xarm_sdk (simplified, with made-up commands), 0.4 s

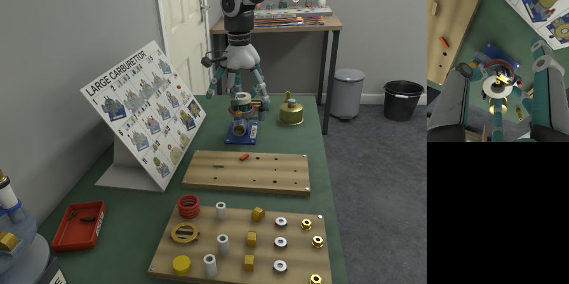R 656 -171 124, 0 0 -100, -5 -100 0, 51, tips 0 -34 146, 90 -30 145, 20 27 146, -19 27 146, -89 -29 145. Base. Camera 298 615 492, 44 -74 -51, -88 -47 -7
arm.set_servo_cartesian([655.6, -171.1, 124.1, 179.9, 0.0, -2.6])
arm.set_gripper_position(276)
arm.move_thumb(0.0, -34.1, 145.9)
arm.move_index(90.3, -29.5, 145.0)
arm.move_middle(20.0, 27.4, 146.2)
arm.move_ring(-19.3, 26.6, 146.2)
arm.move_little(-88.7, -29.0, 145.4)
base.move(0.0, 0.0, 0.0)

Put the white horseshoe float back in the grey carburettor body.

arm.set_servo_cartesian([655.3, -171.5, 118.2, 179.9, 0.0, -2.6])
arm.set_gripper_position(258)
arm.move_thumb(0.0, -35.1, 145.9)
arm.move_index(90.9, -29.4, 144.7)
arm.move_middle(20.0, 26.4, 146.2)
arm.move_ring(-19.3, 25.6, 146.2)
arm.move_little(-88.6, -29.1, 145.5)
base.move(0.1, -0.1, 0.0)
